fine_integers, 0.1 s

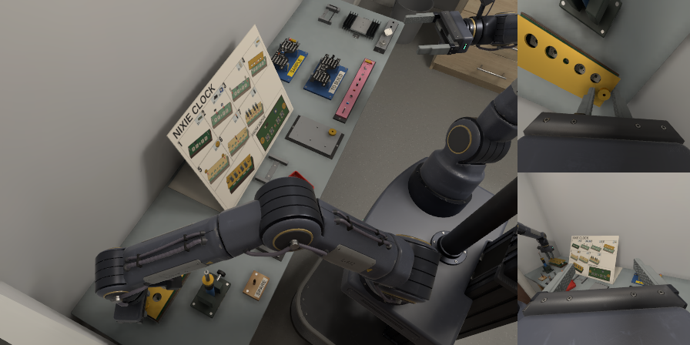R 326 -315 1110, 76 64 -7, 64 -76 -5, 110. L 467 559 866, 0 0 -100, -60 80 0, 33. Camera 183 595 1759, 27 -44 -86, -80 -60 5
32564,-31463,111040,-18860,-6412,-17271,11000,46675,55898,86587,-9874,29813,-60,3251

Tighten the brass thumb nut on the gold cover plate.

32572,-31453,111041,-18860,-6400,-17285,11000,46620,55908,86607,-9857,29819,-58,0
